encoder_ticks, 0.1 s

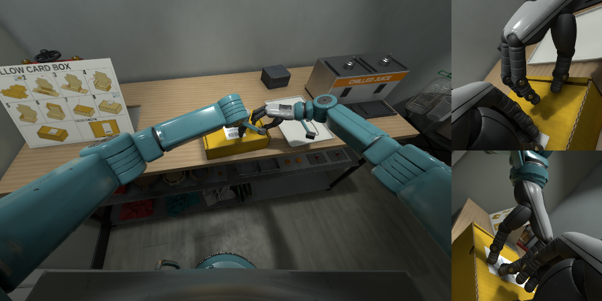R joints 62 29 -58 51 130 -58 -90, 603 -124 860, 13 52 -85, 20 82 53, 21, tips 14 27 125, 22 63 125, 4 64 126. L joints 68 2 -73 72 26 -69 53, 580 -62 848, 3 -1 -100, -96 28 -3, 8, tips 15 -35 125, 21 -58 126, 4 -59 125. Torso joints 284. Base. Head 0 54. Camera 149 0 1329, 58 0 -81, 0 -100 0
2755,2376,1392,2627,3525,1383,1029,21,14,27,125,22,63,125,4,64,126,2819,2074,1216,2872,2348,1268,2653,8,15,-35,125,21,-58,126,4,-59,125,284,0,0,2048,2048,2668

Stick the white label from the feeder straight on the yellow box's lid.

2755,2376,1393,2626,3525,1382,1028,35,15,20,124,21,74,125,4,74,125,2819,2074,1216,2874,2350,1264,2653,31,16,-19,125,21,-69,125,4,-68,125,284,0,0,2048,2048,2668
